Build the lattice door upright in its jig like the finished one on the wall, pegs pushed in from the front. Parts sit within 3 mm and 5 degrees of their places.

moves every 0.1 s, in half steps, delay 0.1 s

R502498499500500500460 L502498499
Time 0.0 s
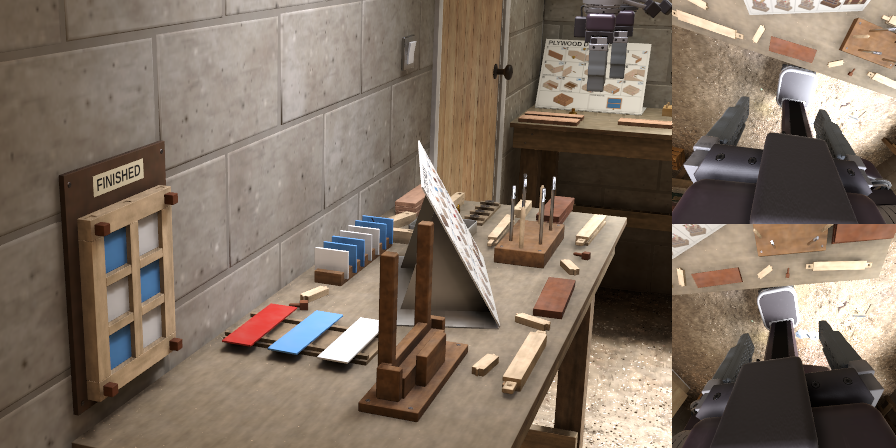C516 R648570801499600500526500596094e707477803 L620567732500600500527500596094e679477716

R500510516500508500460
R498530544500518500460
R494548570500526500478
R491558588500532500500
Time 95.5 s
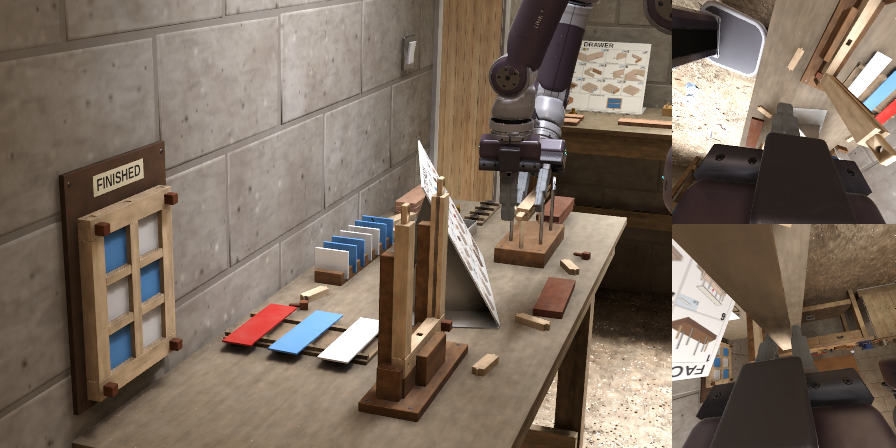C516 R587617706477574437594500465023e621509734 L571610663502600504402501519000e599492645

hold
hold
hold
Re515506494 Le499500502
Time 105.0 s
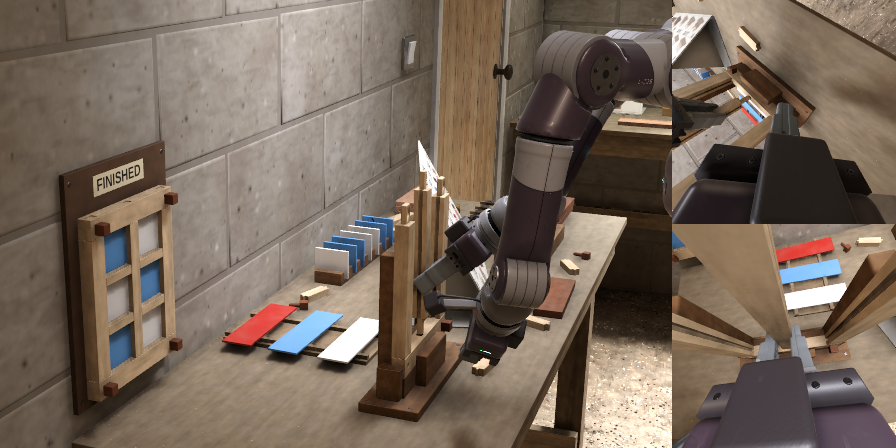C516 R535632645430566526536501593021e615546660 L550647606483572567474562426000e576539579

R502532501
R502536501
R504524501
R504510501
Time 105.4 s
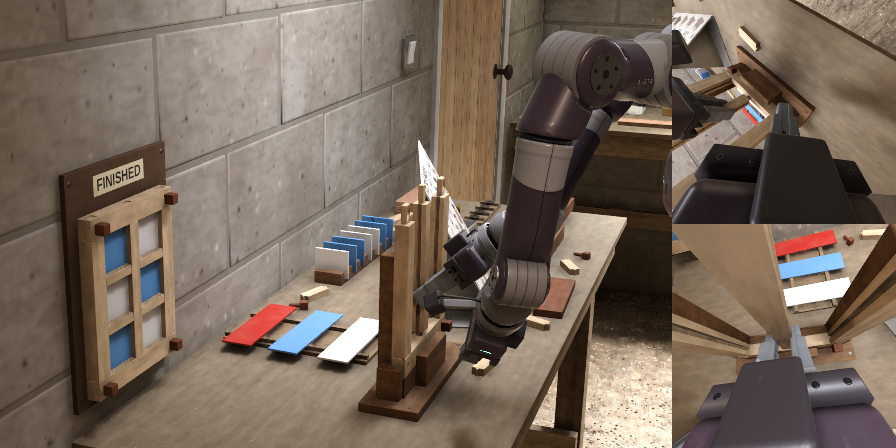C516 R535638644430566526536501593021e614552660 L550647606483572567474562426000e576539579

hold
hold
R503502503500500500519 L502498501
hold
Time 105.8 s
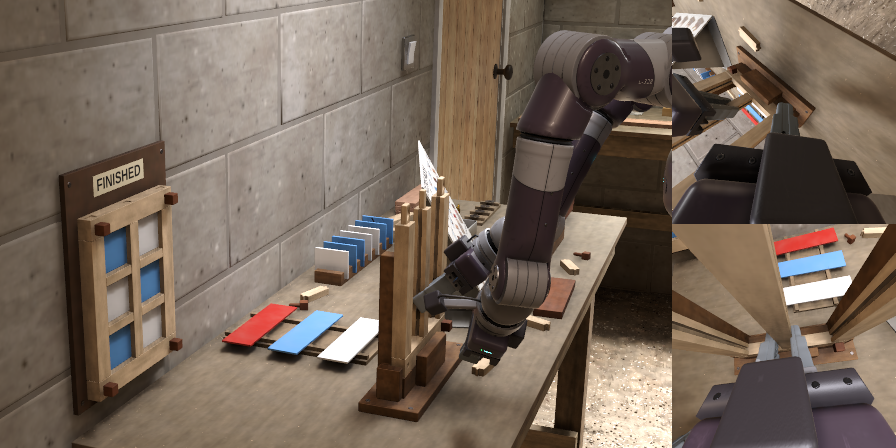C516 R535639644429566526536501593021e615553660 L550647606483572567474562426000e576539579

hold
hold
hold
hold
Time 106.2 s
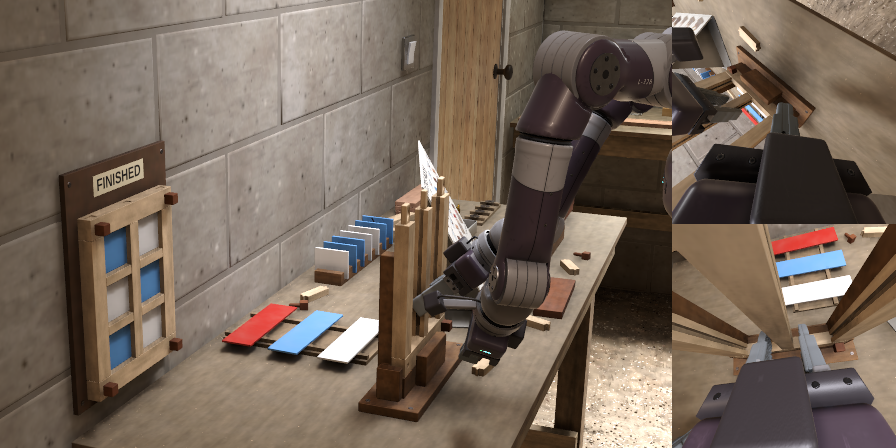C516 R535640645430566527536501593040e615554660 L550647606483572567474562426000e576539579

hold
hold
hold
hold
hold
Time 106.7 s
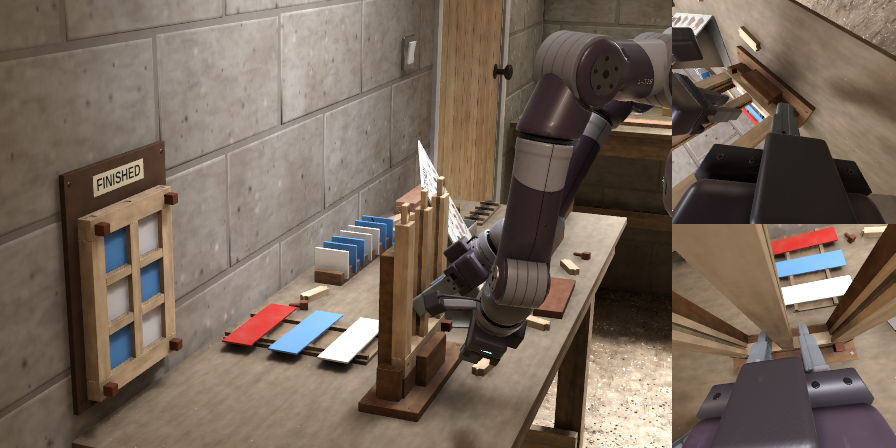C516 R535640645430566527536501593040e614554660 L550647606483572567474562426000e576539579

hold
hold
R520482497 L517480524495512504530
R537464492499498498487 L534462549488526510500
R557448503495492497500 L545450564483538513500
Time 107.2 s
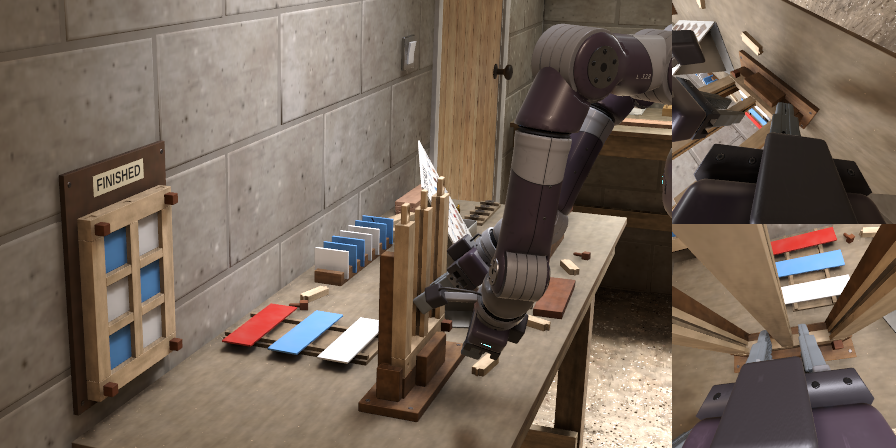C516 R537638644430566526536501593040e615552660 L551644609486574566469560426015e576537580

R573442523488488495500 L548448568480546516500
R575444552484484494500 L548448568478552518500
R569454576481484493500 L544452562480554518500e501432572
R565460592479486493500 L541456559480556518500e506436573
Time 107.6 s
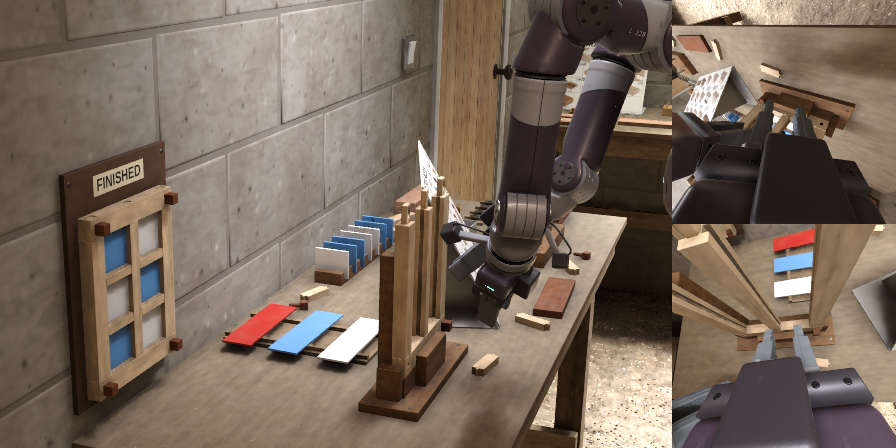C516 R551627650429570513527509596027e620531664 L561634623497582557438543434030e576521594

R556462599478488496500 L536458554480558518500e512440575
R549464603478488502500 L531460554482558517500e519446578
R541464605478490504500 L526462551482558517500e523450575
R536464608482492501500 L520464550484560519500
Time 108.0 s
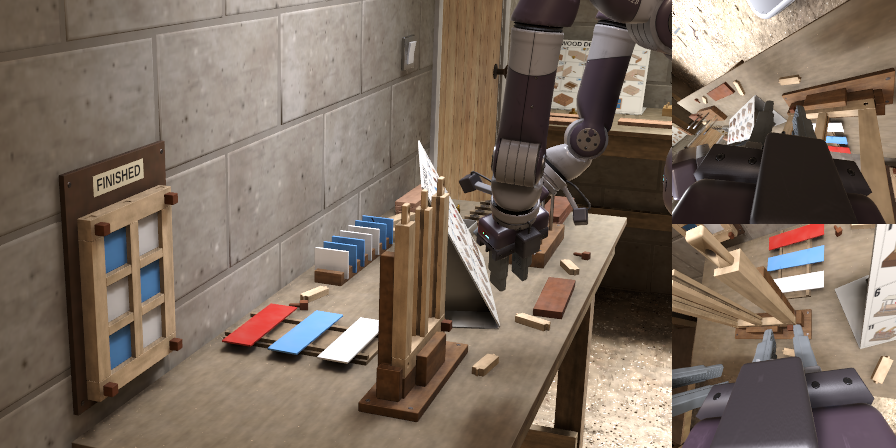C516 R562619671429570495517524596027e626516683 L568626634506590543411525461030e579508610

R531464612488496495500 L514466550486560518500
R527470613503500482500 L506470550486558518500
R523472614517504470500 L502472551486558518500
R522472616521506463500 L496472553486558518500
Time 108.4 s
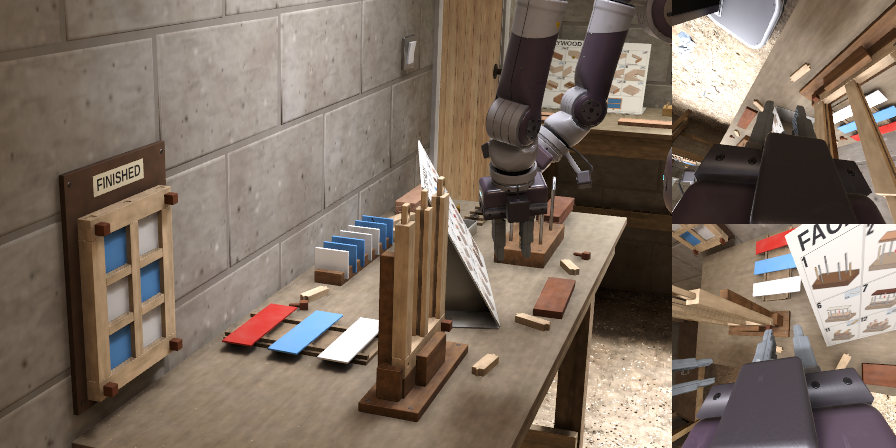C516 R568612695435575491517526595027e632507702 L570619645509595529400509502030e585499625

R521472613519508464500 L491472550486556518500
R517478585513506472500 L492478538492542515500
R511484553508502483500 L496486524496524509500
R509488539505502488500e486482516 L496490516498516507500e508498506
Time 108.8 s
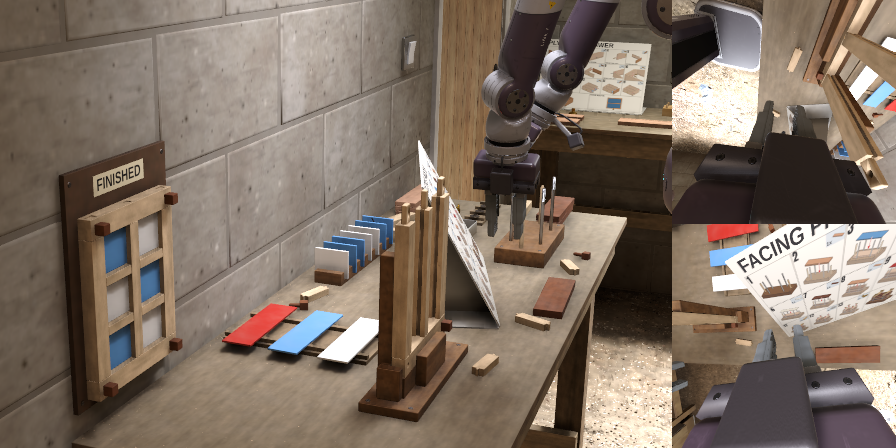C516 R572607714453588502525511596027e636499711 L568614655506598518407499536030e592494636

R506490536503502489500e472474518 L495492514497516505500e508500514
R506490536503502489500e482486511 L496492516495516505500e506496515
R504488538503502489500 L496492516496516507500
R510486545503502487500 L495490520496518507500
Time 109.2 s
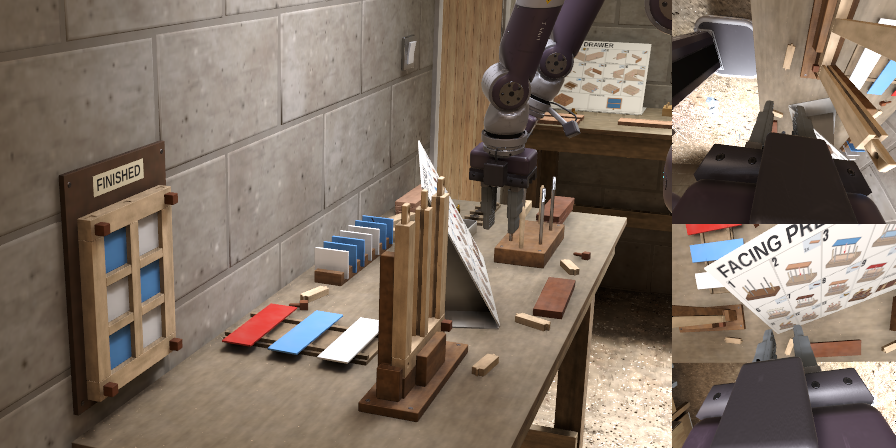C516 R573606721461592505527506596027e632495714 L567613658503599514412496547030e594493639

R519482567502504479500 L487482535493532512500
R522474596500506471500 L478476554489548520500
R523470612498506469500 L472474564486556523500
R522470616496506470500 L467474569486554525500
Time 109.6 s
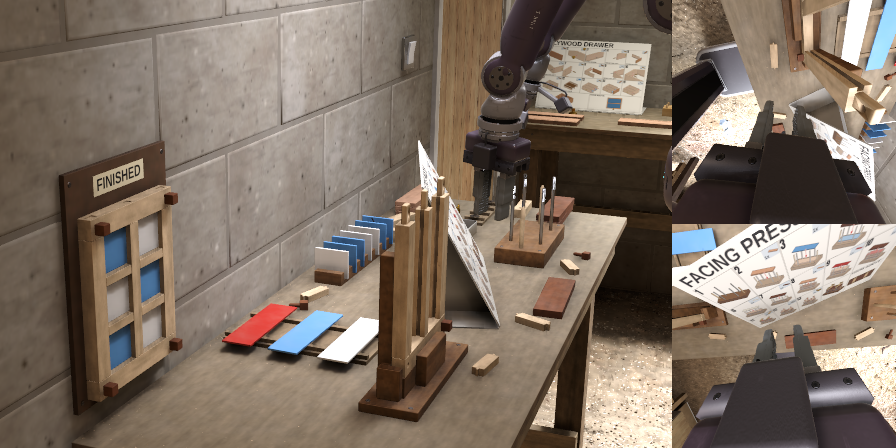C516 R576601737477597506530501595027e633493720 L563609667495600508429491570030e597492644

R521468613494508472500 L460474571486552525500
R521466606496510476500 L454472573486552525500
R518470595495510483500 L448472576484550525500
R515476577496510487500e486510547 L444472582484548525500e503514526
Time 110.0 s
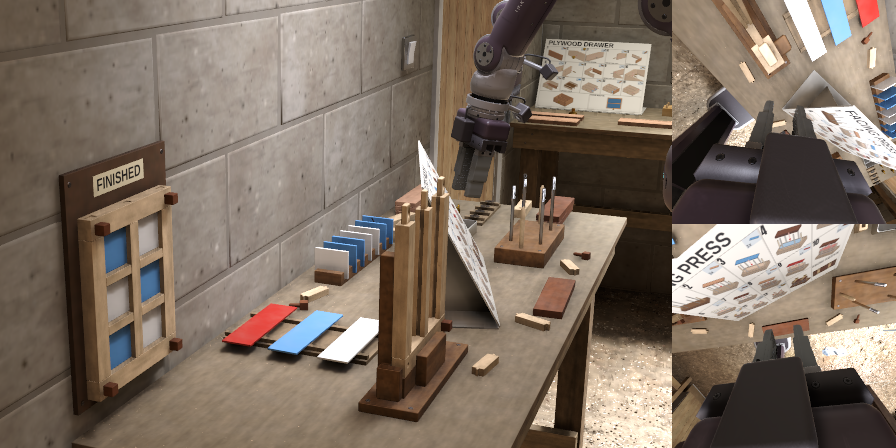C516 R580595761495600501535500593027e632495732 L554603683479598502463490593030e601493653

R510486545 L442472584486542525500
L440474585487536522500
L448476575490528517500
R501496496 L458478559494520514500
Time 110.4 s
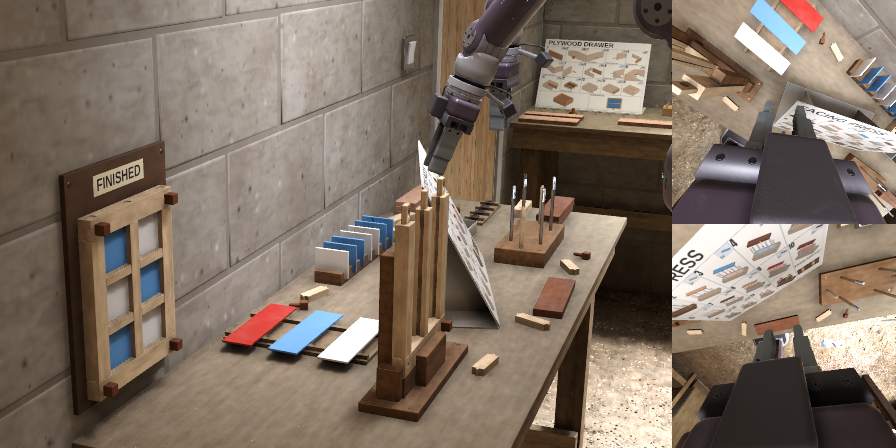C516 R582593769499600500539500592027e631496738 L542598701464593500493497600030e601499662

L478486533496510509500
L494496508499504502500
L499498498
hold
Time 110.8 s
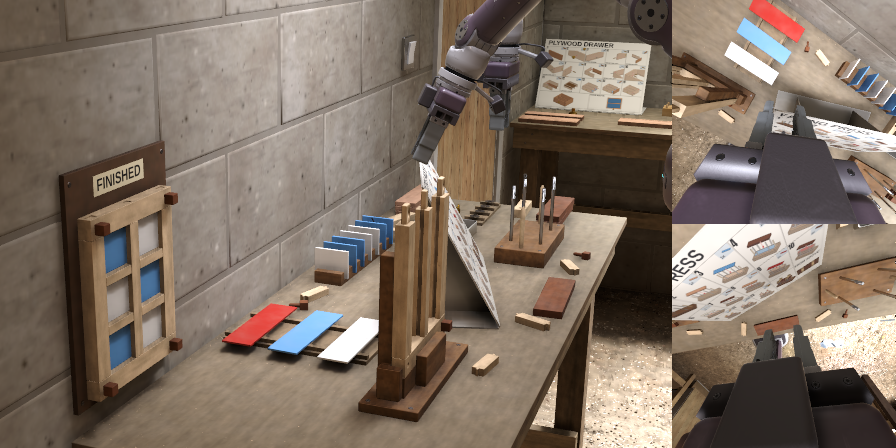C516 R582592769499600500539500592027e631496738 L537596708459591500500500600030e600503667

hold
hold
R499498496 L501500496
R498498494 L500500492
hold
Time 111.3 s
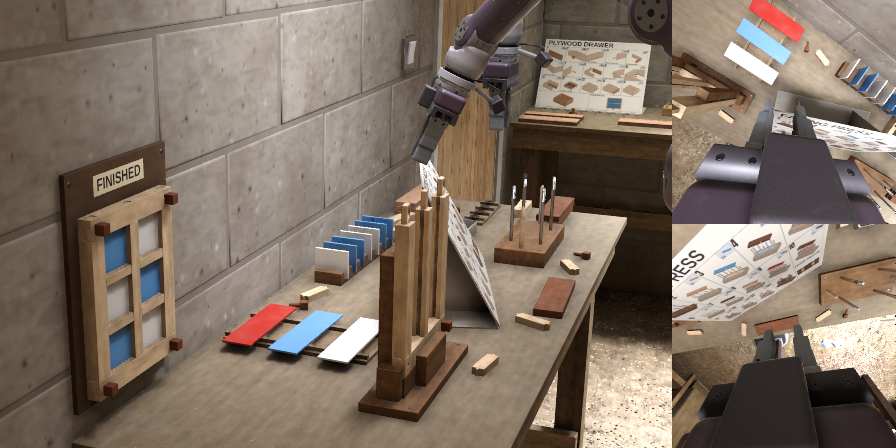C516 R582592769499600500539500592027e631496738 L537596708459591500500500600030e600503666

hold
hold
hold
B504500500
B513500500
